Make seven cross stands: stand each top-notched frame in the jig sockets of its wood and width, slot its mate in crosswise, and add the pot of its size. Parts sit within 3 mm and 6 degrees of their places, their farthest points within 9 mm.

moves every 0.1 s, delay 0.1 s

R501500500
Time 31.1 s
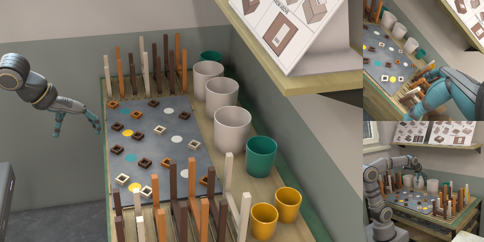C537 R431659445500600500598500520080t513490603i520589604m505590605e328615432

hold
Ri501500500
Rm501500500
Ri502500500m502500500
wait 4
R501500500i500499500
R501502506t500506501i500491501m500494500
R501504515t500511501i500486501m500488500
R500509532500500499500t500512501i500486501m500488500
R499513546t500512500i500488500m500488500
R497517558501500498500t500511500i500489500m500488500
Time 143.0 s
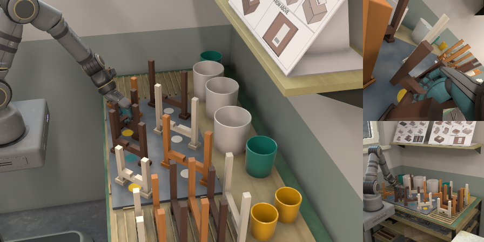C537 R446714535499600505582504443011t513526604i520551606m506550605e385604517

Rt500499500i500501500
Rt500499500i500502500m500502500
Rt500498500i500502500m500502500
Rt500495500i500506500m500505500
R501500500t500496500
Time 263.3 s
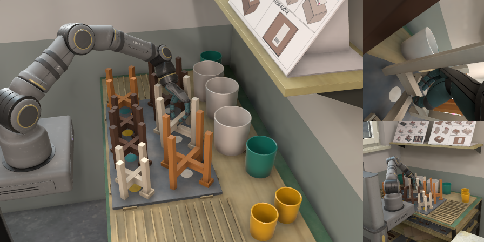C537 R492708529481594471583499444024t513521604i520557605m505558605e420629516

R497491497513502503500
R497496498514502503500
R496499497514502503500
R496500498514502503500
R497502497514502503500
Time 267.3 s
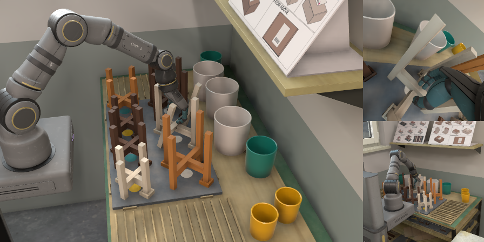C537 R490708529474594520578533447025t513521604i520558605m505559605e420614501

hold
hold
R500501500
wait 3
R501493499
R501486499
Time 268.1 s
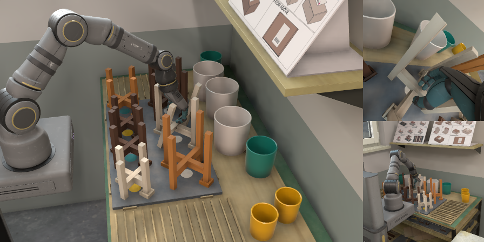C537 R490708530474594520578533447024t513521604i520558605m505557605e420614501

R501475498
R500468498
R500462497
R500461497
R500462495
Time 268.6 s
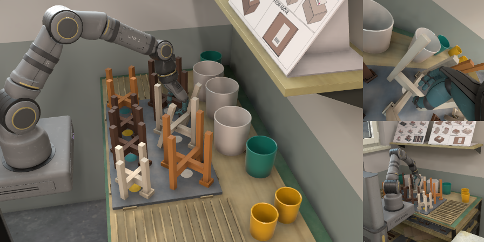C537 R490698529474594520578533447024t513521604i520558605m505557605e418611498

R500462494
R501462491
R501463489
R501467483499500500500
R501472478499500499500
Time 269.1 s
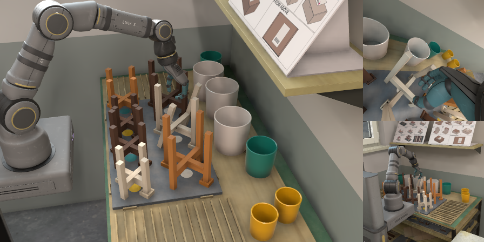C537 R490681526474594520578533447024t513521604i520558605m505557605e413606493

R502483471
R502494466499500499500
R502503463498500499500
R502507465
R502507472
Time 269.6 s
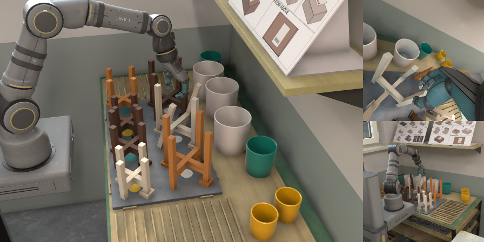C537 R490674514475595518579531446024t513521604i520558605m505557605e410602487

R501505481499500500500
R501502489
hold
hold
R500500500
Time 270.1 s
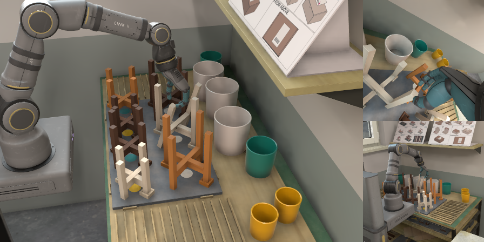C537 R491676506476596517579530446024t513521604i520558605m505557605e409601485

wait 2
R499504500
R498508501
R497514502
R496516502
R497515502500500499500
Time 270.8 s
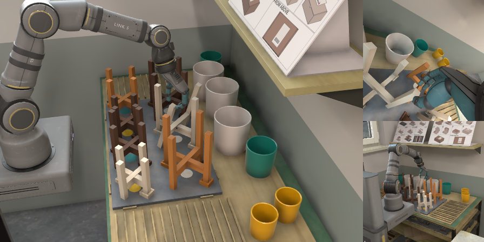C537 R490678506476596517579530446024t513521604i520558605m505557605e409601485

R497511501
R499506501
hold
hold
Rt500501500i500498500m500497500
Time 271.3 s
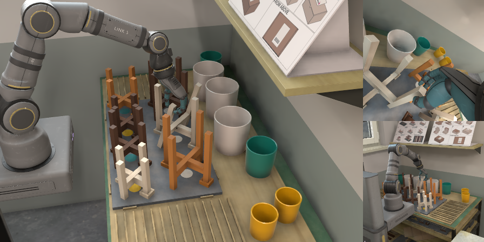C537 R489683507477596517579529446024t513521604i520558605m505557605e409601486

Rt500503500i500496500m500495500
Rt500504500i500496500m500495500
Rt500504500i500496500m500495500
R500500499t500504500i500496500m500495500
Rt500503500i500496500m500500499
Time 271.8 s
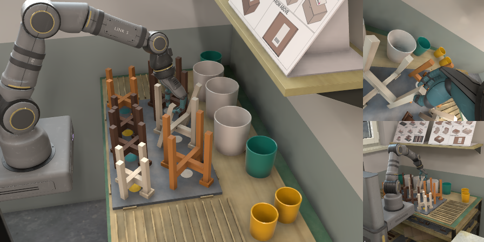C537 R489683507477596517579529446016t513524604i520553605m505552606e409601486

Rt500499500i500495500m500501499
Rt500502499i499499499m500498499
Rt500507498i499498499m500495499
Rt501513496i499496498m500493498
hold
R499499500499500499500m499494498
R497498502498500498500t501511497i499495499
R495498503498500496500
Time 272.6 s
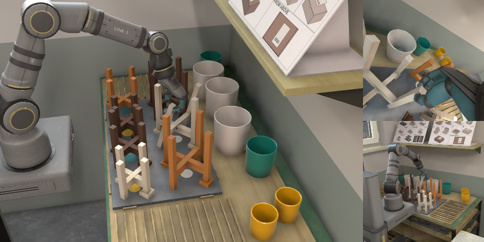C537 R489683507477596517579529446012t513526604i520551605m506551605e409601486

R495498503497500496500m500493497
R494498503497500495500
R494498504497500496500
R494498504497500495500
R494499503497500496500
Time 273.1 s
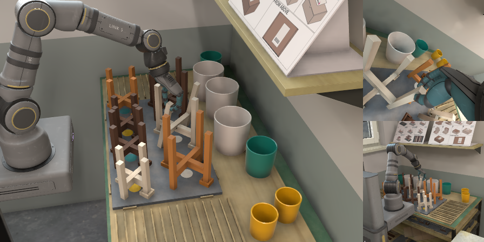C537 R487682509483598512581521445012t513526604i520551605m506551605e406600486

R494499504497500495500
R494499504497500496500
R494499504497500495500
R494500504497500496500
R495500504497500495500
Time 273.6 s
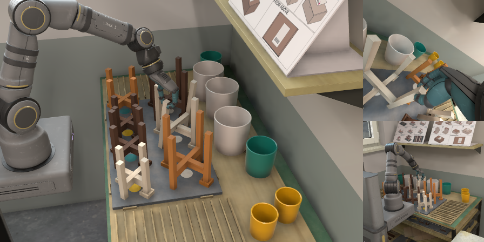C537 R484682510490599507582512444012t513526604i520551605m506551605e402599486

R494500504497500496500
R494500504497500496500
R494500504497500496500
R495501503497500496500
R496501503498500496500t500508498i499496499m499495498
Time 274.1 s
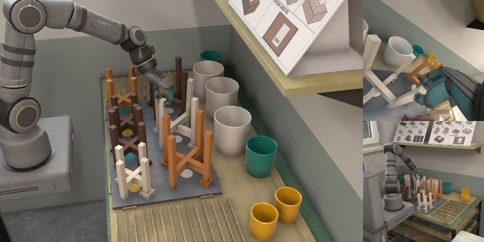C537 R482681512497600503583504444012t513526604i520551605m506551605e400598486

Rt500503499i500499499m500498499
Rt500499500i500501500m500501500
Rt500499500i500502500
Rt500498500i500502500m500502500
Rt500498500i500503500m500503500
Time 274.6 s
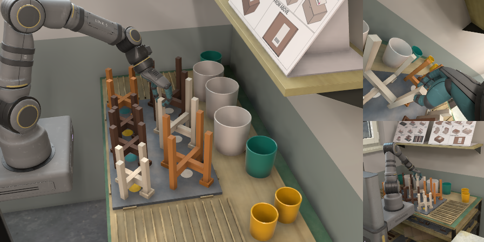C537 R480681513501600501583500444015t513524604i520553605m506552605e399598486

Rt500497500i500503500m500504500
Ri500504500m500504500
Rt500499500m500503500
hold
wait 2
R500492500
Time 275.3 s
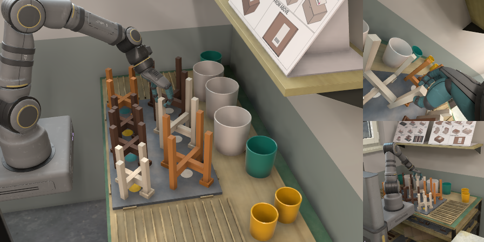C537 R481681513500600501583500444023t512521604i520558605m506557605e399598486

R501485501500500501500
R503478506502500504500
R506480511504500507500
R508491517506500510500
R510505521507500512500
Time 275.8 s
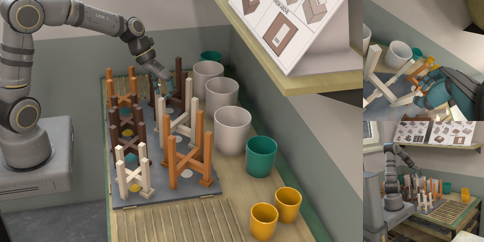C537 R481675516495600504582506444023t512521604i520558605m506557605e399598486

R510518522508500513500
R511526522509500513500
R510533520509500512500
R509537519508500510500
R507540516506500508500
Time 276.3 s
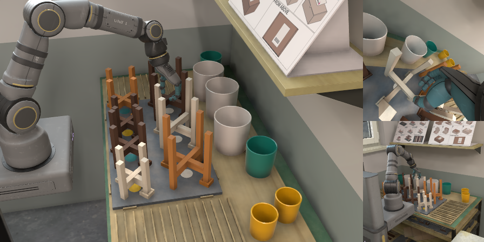C537 R485684526476596516579528446023t512521604i520558605m506557605e409603493

R505542512505500507500
R504542508504500505500
R503540505
R502532502501500501500
R500522500
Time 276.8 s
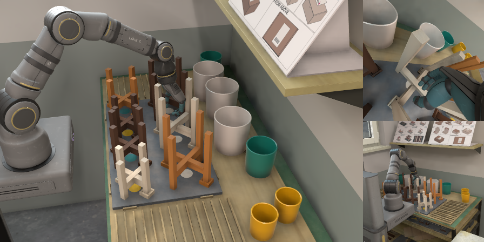C537 R487703531468592521576538448023t512521604i520558605m506557605e419612498

R500511499
R500504499
hold
hold
R501502499
R501504499501500500500
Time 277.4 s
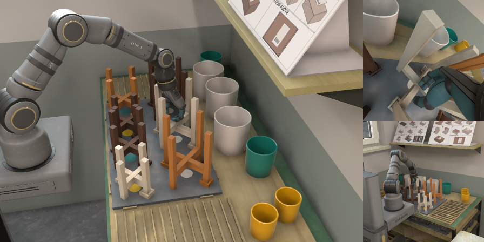C537 R487707531468592522576538448023t512521604i520558605m506557605e421614500

R501507499
R501507499
R501508499
R501509498500500501500
R500509499m500503501
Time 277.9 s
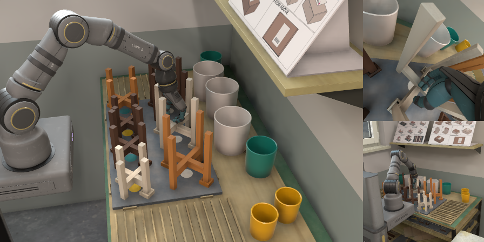C537 R488709531469592522576538448020t512521604i519554604m505554604e422615500

Ri501505502
Ri501506502m500505502
R500503499i501507502m500506502
Rm500506502
Ri501508502m500506502
R501505499i502509502m500507502
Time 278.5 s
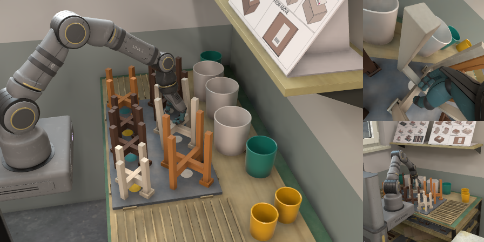C537 R488710531468592522576539448021t512521604i519554605m505555604e422616500

R501508498
R502510497i502510502m500507503
R502511497m500508503
Ri502512502m500510503
Ri502514503
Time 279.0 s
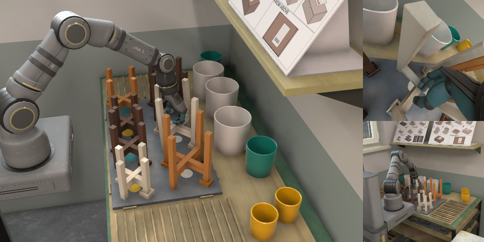C537 R488711530469592522576539448019t512521604i519552604m505553604e423616500

Ri502514502m501510503
Ri502514502m501510503
R501506499i502514502
R501505499i502515502
R501499499i502515501
R501489498i502516501
R502471496500500500500m501508502
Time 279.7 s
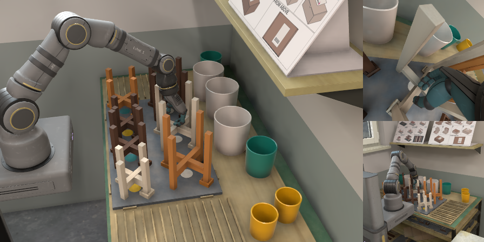C537 R488711530468592522576539448023t512521604i520557605m505558606e423616500

R502454493500499499500i501507500m500502500
R503440487500498498500i499492499m500494498
R504437480499496497500i498488499m499493498
R506439471499495496500m500494498
R508444463498493495500m500497499
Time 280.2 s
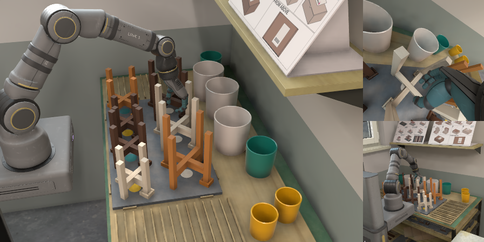C537 R489692526470593521578537449028t512521604i521563606m506561606e417608494

R512454453498491493500i500498500
R515463446498489491500
R519475440498488490500
R521484437498488490500
R524494437497488490500
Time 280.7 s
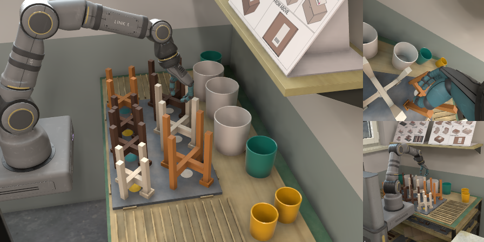C537 R495672506478596515588526460024t512521604i520558605m506558605e408600483

R527500437497488490500
R529506438497488489500
R530510439498488489500
R532513441498488489500
R534515442498488490500
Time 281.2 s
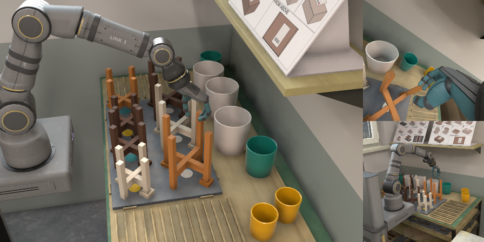C537 R506672478492599508597510477024t512521604i520558605m506558605e410599475

R535517443497488490500
R536519444498488490500
R537521447498489490500
R538524449498489490500
R538529452498489490500
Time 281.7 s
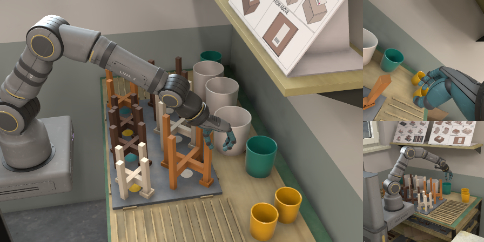C537 R522680452505600505600495495024t512521604i520558605m506558605e422606462

R538533454498490490500
R536539458498491491500
R533544464498492492500
R525546474499493494500
R518544483
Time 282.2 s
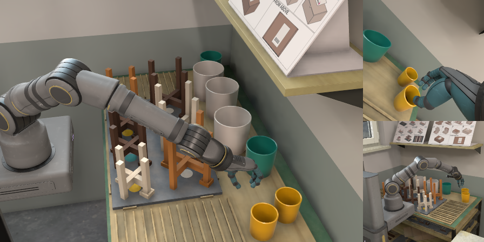C537 R538695432518598503598482510024t512521604i520558605m506558605e434626443

R509535492500497498500
R504524497
R501512500
hold
hold
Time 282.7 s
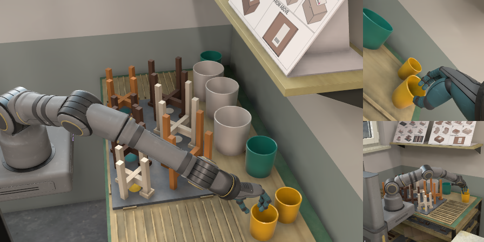C537 R543709427521598504597479514024t512521604i520558605m506558605e438640438

hold
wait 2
R500500501
R500499502
hold
R500499501
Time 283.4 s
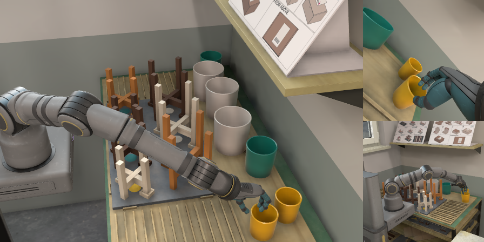C537 R543709427521598504597478514024t512521604i520558605m506558605e438640438

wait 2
R500502500500502500500
R500507501499504500500
R500519501
R500530501500502500500
R500535500
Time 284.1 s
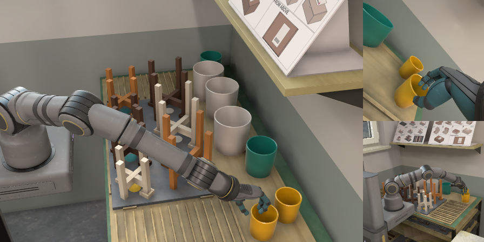C537 R543713428521598502597479511024t512521604i520558605m506558605e439641439

R500531500
R500524499
R500517500
R500509500
hold
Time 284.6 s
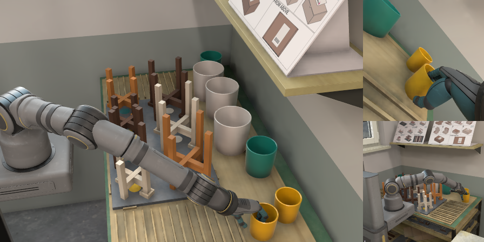C537 R543725427521598503597478511024t512521604i520558605m506558605e440650437

hold
Rt500501500i500497500m500498500
Rt500503500i500495500m500495500
Ri500495500
Rt500504500i500495500m500495500
Ri500495500m500495500
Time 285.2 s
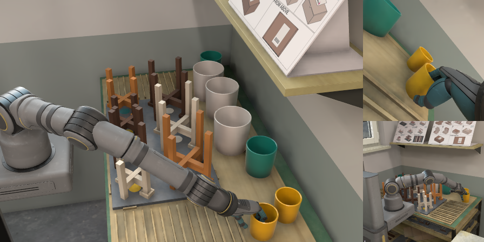C537 R543726427521598503597478511017t513524604i520553605m506554605e440650437

Rt500503500i500494500m500495500
Rt500503500i500494500m500495500
Rt500503500i500494500m500495500
Rt500504500i500494499m500495500
Rt500504500i500499499m500495500
